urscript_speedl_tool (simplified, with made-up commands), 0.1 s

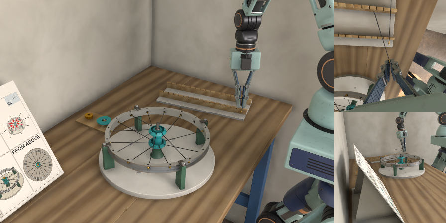R 278 653 1173, 3 99 -14, 100 -4 -6, 5. Base. Camera 752, 2 51 86, 100 -3 0

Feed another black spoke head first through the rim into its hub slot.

speedl(in_tool([-0.283, -0.005, -0.060, -0.45, 0.05, -1.52]), a=5)
rq_move(255)
set_base([0.000, 0.000, 0.00])
